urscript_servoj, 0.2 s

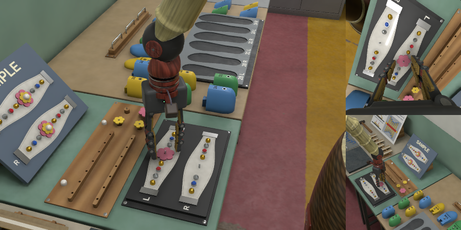R joints 13 19 41 93 0 26 50, 535 -112 44, 0 0 -100, 89 46 0, 49. Torso joints 257. Camera 362 523 651, 19 -77 -62, -97 -23 0
servoj([0.2196, 0.3403, 0.7078, 1.6271, 0.0003, 0.4610, 0.8745])
rq_move(160)
set_torso([0.257])

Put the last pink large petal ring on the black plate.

servoj([0.2270, 0.3212, 0.6917, 1.6299, 0.0006, 0.4942, 0.8671])
